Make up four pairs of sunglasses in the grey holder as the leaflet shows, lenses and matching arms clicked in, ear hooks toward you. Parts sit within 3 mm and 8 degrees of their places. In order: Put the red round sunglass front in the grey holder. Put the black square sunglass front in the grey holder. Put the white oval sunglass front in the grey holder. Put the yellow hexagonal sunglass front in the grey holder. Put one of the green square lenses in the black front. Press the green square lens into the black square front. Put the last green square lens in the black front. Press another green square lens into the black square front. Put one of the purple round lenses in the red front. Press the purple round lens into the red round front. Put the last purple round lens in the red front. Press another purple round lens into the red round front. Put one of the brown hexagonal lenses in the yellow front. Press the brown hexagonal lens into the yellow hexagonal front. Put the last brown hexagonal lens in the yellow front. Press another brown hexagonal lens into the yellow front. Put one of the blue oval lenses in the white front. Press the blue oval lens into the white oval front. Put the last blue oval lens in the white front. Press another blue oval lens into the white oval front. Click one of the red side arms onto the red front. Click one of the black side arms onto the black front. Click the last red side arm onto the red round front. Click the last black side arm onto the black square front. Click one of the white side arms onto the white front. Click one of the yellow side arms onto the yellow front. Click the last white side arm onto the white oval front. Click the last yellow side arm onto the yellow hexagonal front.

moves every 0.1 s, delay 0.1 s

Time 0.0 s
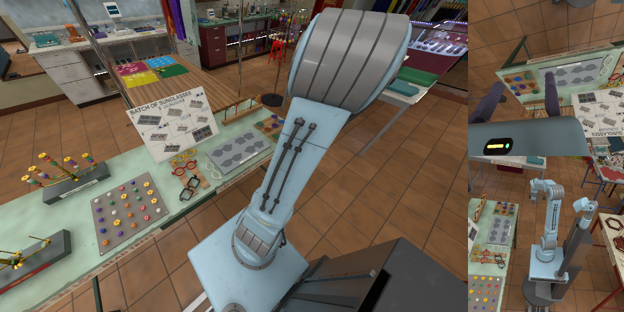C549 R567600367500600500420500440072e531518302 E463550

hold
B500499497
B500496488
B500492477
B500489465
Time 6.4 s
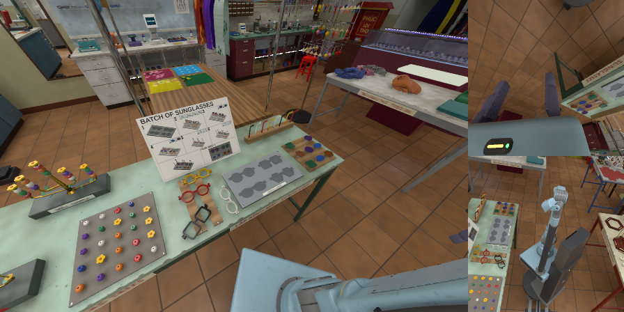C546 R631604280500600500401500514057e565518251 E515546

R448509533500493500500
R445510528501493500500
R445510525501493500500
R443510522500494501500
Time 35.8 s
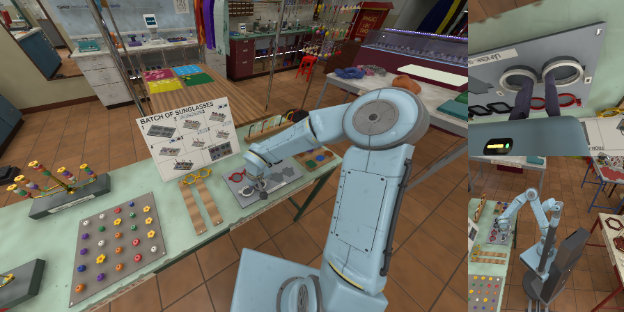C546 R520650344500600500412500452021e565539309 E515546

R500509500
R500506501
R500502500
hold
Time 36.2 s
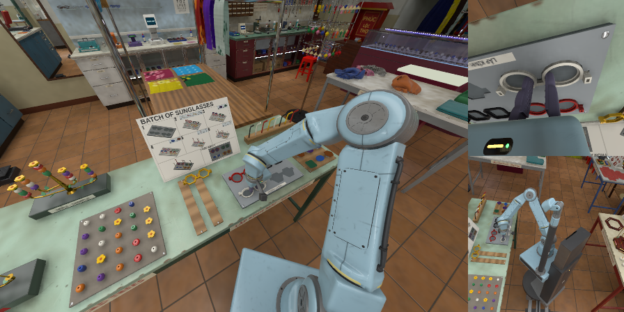C546 R520652344501600499412500452021e565541312 E515546

hold
R500502500500500500510
R500502500500500500506
hold
hold
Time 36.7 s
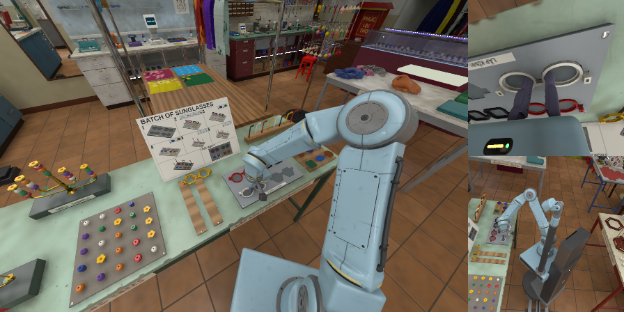C546 R520652344501600499412500452026e565541312 E515546

hold
R501501500
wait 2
R500498500
R499493500
R494486501
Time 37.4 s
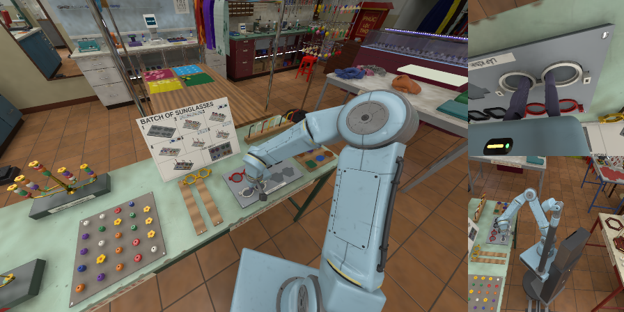C546 R520651344501600499412500452027e565541311 E515546

R486482503499499499500
R469486509498499499500
R454493514497499498506
R446498516496499498500
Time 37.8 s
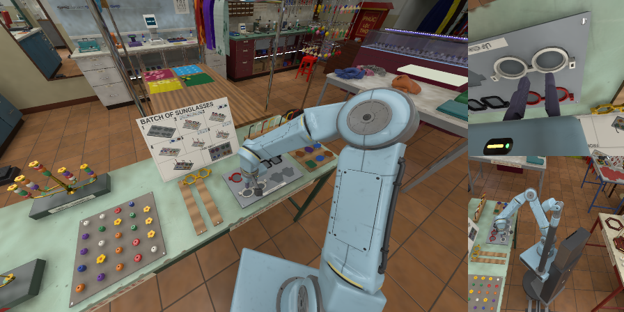C546 R510645346502600497412500452027e558542313 E515546

R442498516495499498500e463525528
R443498517496499498500e461527525
R442499517496498497500e456529521
R443499516496498497500e454530517
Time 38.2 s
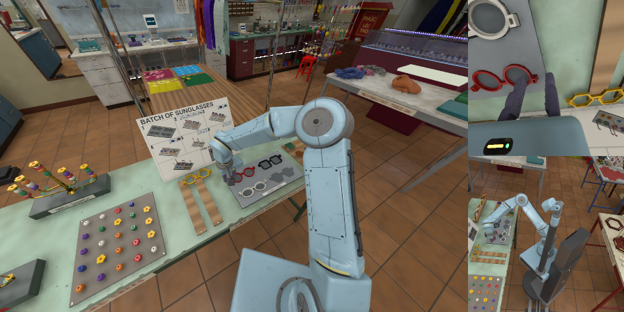C546 R486644354506599491413500450033e540553324 E515546

R443498517496499498500e452531514
R445498516496499498500e451532510
R449499515497499498500
R461500512498499499500
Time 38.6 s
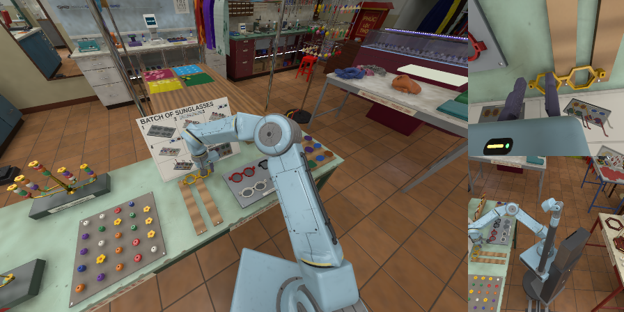C546 R461643361510598484414500448033e519567329 E515546

R475500507
R488499504499500500500
hold
hold
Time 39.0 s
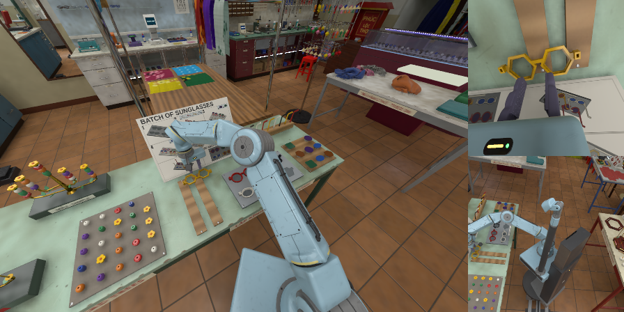C546 R451643364511598482415500448033e511573329 E515546

hold
hold
R502506498
R503512496
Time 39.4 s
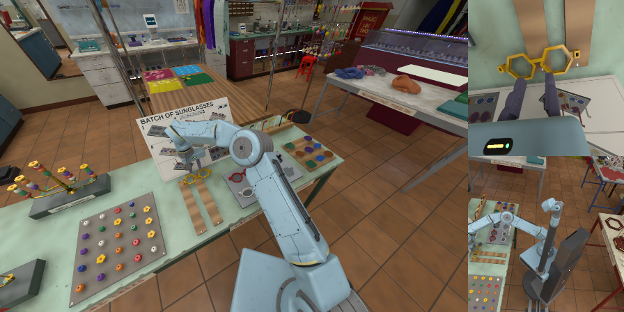C546 R452643364511598482415500448033e511573329 E515546

R503515496
R502515497
R502512497
R501509498
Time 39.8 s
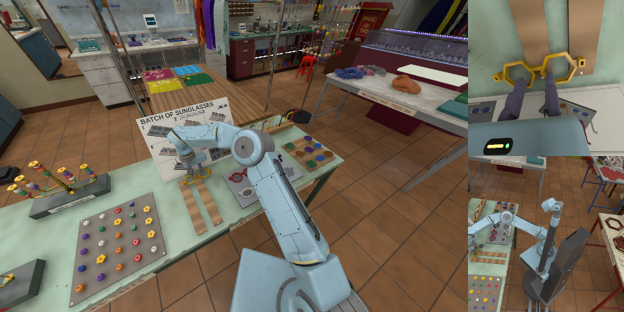C546 R453650362511598482415500448033e513574330 E515546

hold
hold
R500500500
hold
R500500500501500500467
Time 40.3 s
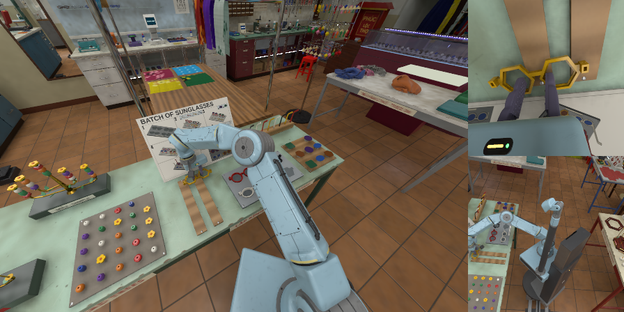C546 R453652362511598482415500448033e513574330 E515546

hold
hold
hold
hold
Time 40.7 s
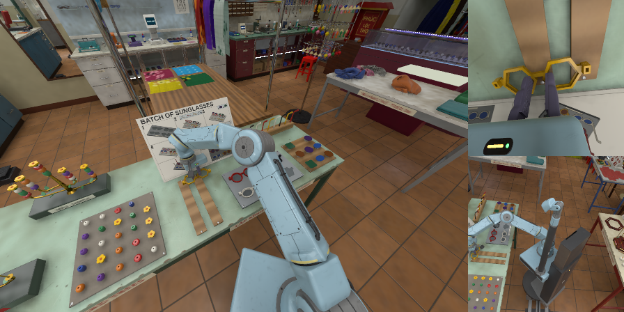C546 R453651362511598483415501448005e513574330 E515546

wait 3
R500503499499500500500
hold
hold
R499503499500500500527
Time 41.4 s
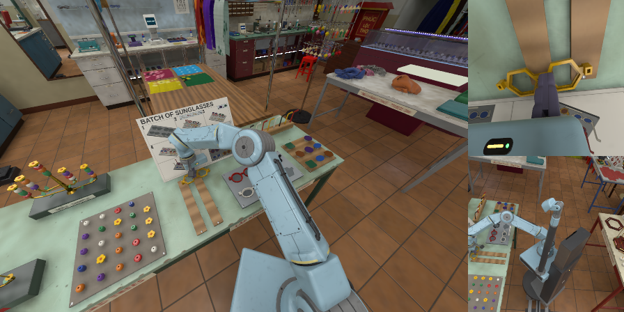C546 R453651362511598483415500448000e513574330 E515546

hold
hold
hold
hold
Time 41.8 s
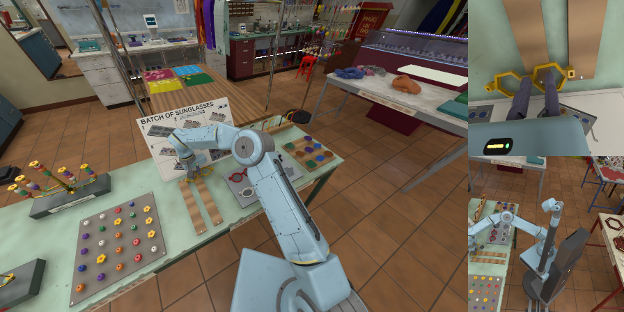C546 R453651362511598483415500448033e512574330 E515546

R501503501
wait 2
R501500501
R500496502
R499487503
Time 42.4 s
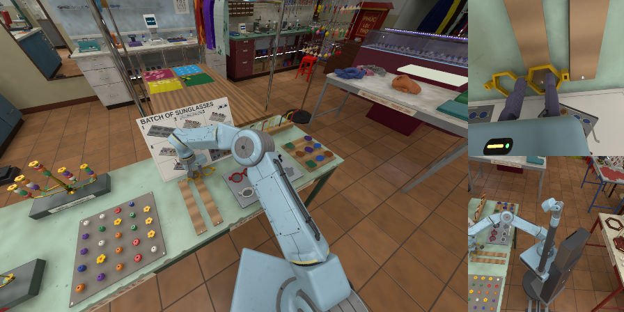C546 R453651362511598483415501448033e513573330 E515546

R498480503
R498482503
R498488503
hold
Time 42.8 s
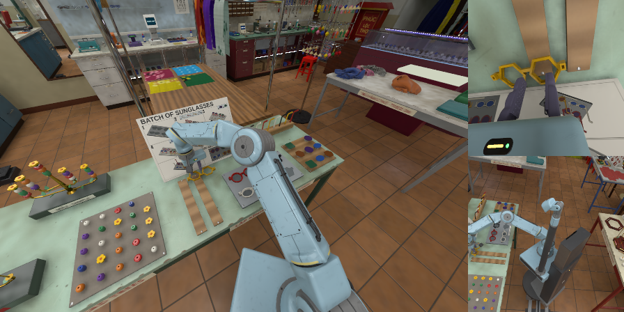C546 R452644363511598483415500448033e512571328 E515546

R500498500
hold
hold
R505501505498499503500
R510502511496498506500
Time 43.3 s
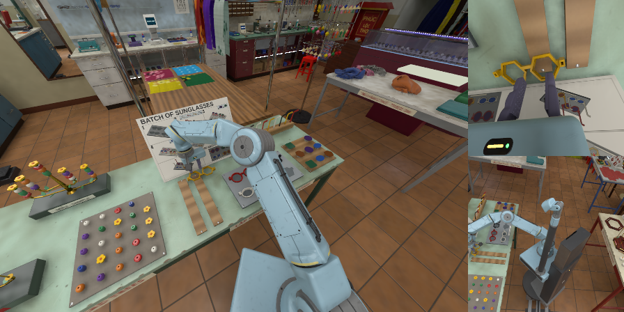C546 R452643364510598483415500447033e513571329 E515546

R512506512496499506500e519508512
R509510507497499505500
R505514502
R502515498
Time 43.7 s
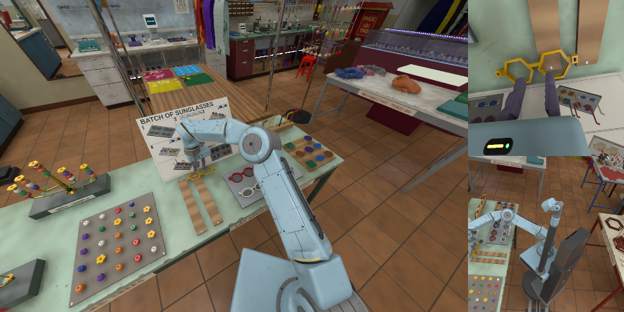C546 R457646368503597478416490446033e519574333 E515546

R501514497
R501510498
hold
hold
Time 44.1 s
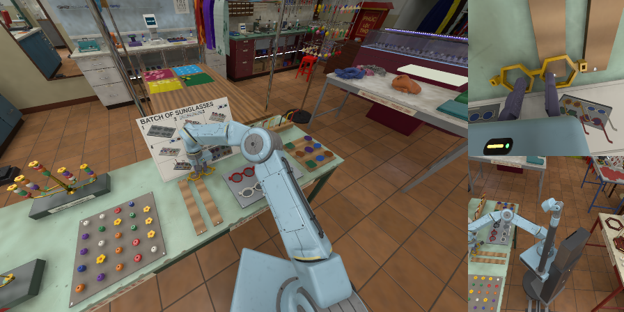C546 R457651366503597478416490446033e519576334 E515546

R500500500
hold
R500500500500500500467
hold
hold
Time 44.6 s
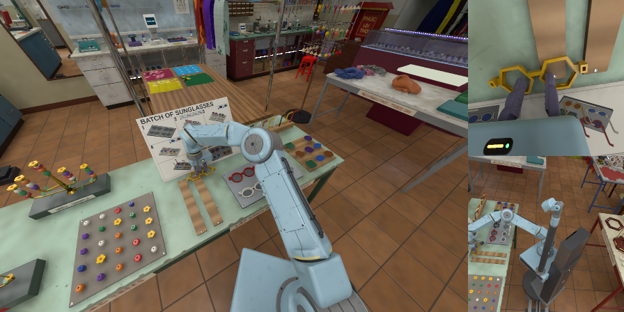C546 R457651366503597478416490446027e519576334 E515546

hold
hold
hold
hold
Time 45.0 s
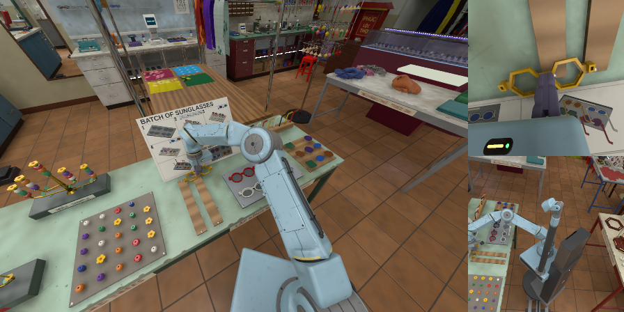C546 R457651367503598478416490446000e519575334 E515546

hold
R500502500500500500533
hold
hold
hold
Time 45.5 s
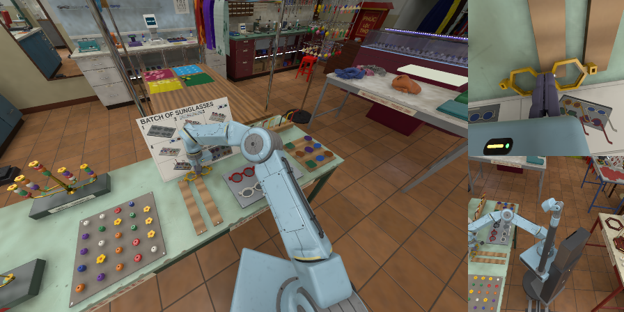C546 R457650367503598478416490446011e519575334 E515546

hold
hold
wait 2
R500499501
R500494502
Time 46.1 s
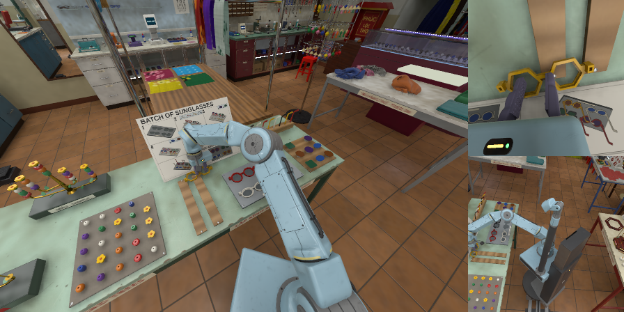C546 R457651367503597478416490446033e519575334 E515546

R499486503
R499480504
R499483504
R500489502
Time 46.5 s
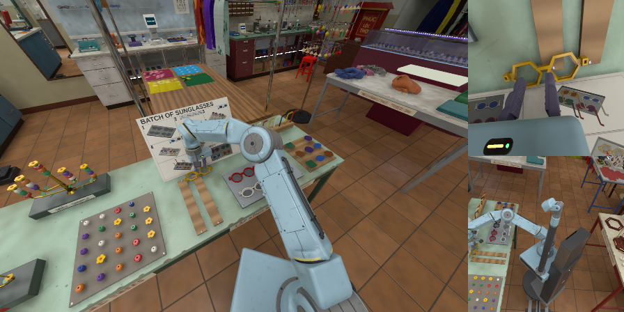C546 R457644368503598478416490446033e519574332 E515546

R500494501
hold
hold
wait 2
Re495496496
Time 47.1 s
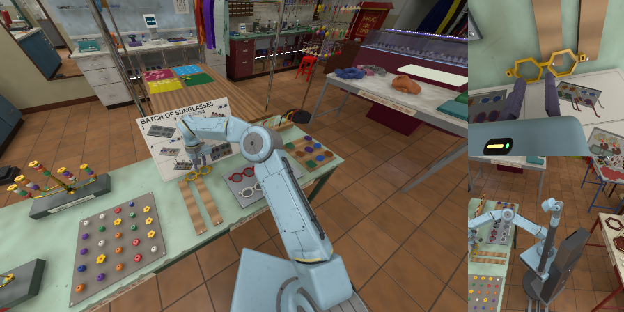C546 R457642368503598478416490446033e518573332 E515546

Re491492492
Re490492491
Re490493491
Re489493491
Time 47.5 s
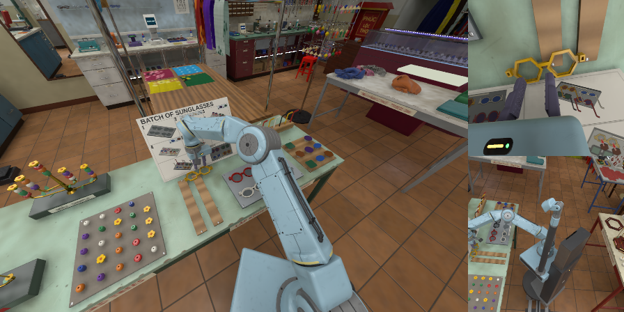C546 R457642368503597478416490446033e515570329 E515546

Re489493491
R500500500e489494491
Re489495491
hold
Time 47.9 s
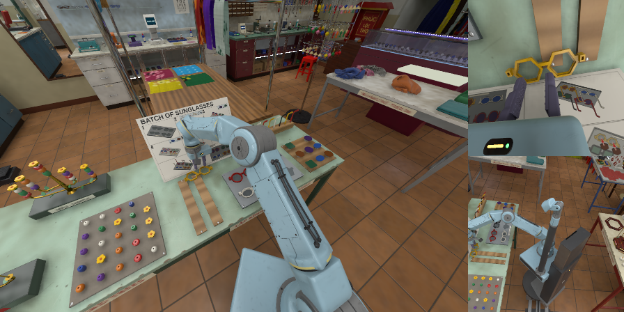C546 R457642368503598478416490446033e509567324 E515546

hold
hold
R496500498505500501500
R493501497510500502500
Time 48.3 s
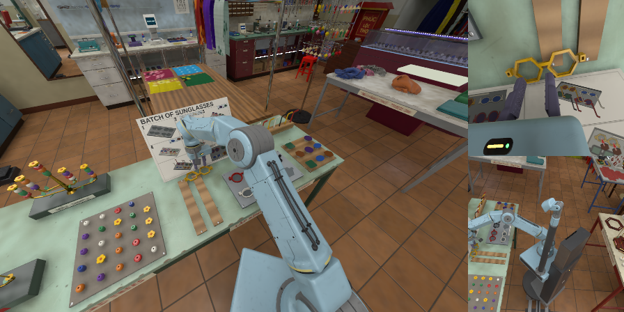C546 R457643368503598479416491446033e509566323 E515546

R492501496512501503500
R494502497511501502500
R496500498507500501500
hold
